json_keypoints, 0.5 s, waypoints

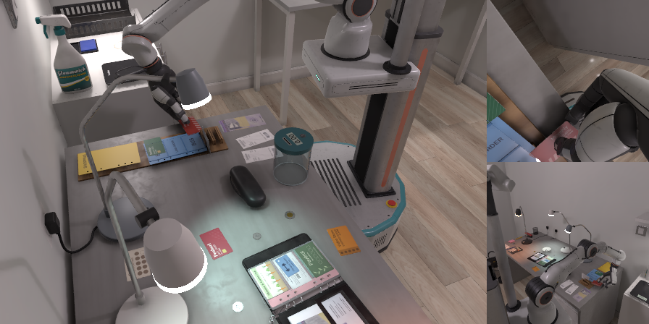R 647 127 28, -57 54 -62, 13 -69 -72, 1, tips 21 50 176, 22 82 178, 9 62 105, -14 57 94, -31 55 84. Base. Camera 618 1254 809, -11 -74 -66, -99 16 -1
{"arm": {"points": [714.4, 62.3, 102.9, 645.2, 134.6, 35.9, 647.9, 120.4, 21.1], "thumb": [20.9, 50.2, 176.2], "index": [22.5, 82.1, 178.1], "middle": [8.9, 62.2, 105.1], "ring": [-13.9, 57.1, 93.8], "little": [-30.6, 55.5, 84.3]}, "base": [0.0, 0.0, 0.000]}

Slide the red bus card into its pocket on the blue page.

{"arm": {"points": [721.8, 40.2, 94.7, 648.3, 123.9, 49.0, 649.9, 113.7, 32.0], "thumb": [21.1, 56.8, 176.2], "index": [22.9, 73.6, 178.3], "middle": [8.7, 62.2, 105.5], "ring": [-14.0, 57.3, 94.0], "little": [-30.0, 55.9, 84.0]}, "base": [-0.1, 0.0, 0.000]}
